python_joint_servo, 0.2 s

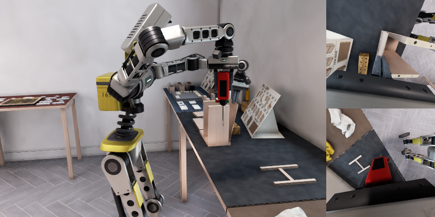R joints 139 34 -124 85 -51 92 134, 459 -201 1221, 1 0 -100, -100 8 -1, 42. L joints 101 40 -107 57 108 -96 -59, 531 330 1038, -19 -5 -98, -95 -25 20, 2. Torso joints 463. Base. Camera 439 -1331 1432, -19 95 -25, 98 18 -3
right.servo_j([2.429, 0.587, -2.158, 1.478, -0.895, 1.608, 2.346])
right.gripper.move(0.042)
left.servo_j([1.758, 0.693, -1.861, 0.989, 1.881, -1.684, -1.038])
left.gripper.move(0.002)
torso.move(0.463)
base.move(0.000, 0.000, 0.000)

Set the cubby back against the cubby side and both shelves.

right.servo_j([2.431, 0.587, -2.157, 1.478, -0.894, 1.610, 2.346])
right.gripper.move(0.032)
left.servo_j([1.769, 0.726, -1.862, 1.058, 1.868, -1.663, -1.003])
left.gripper.move(0.000)
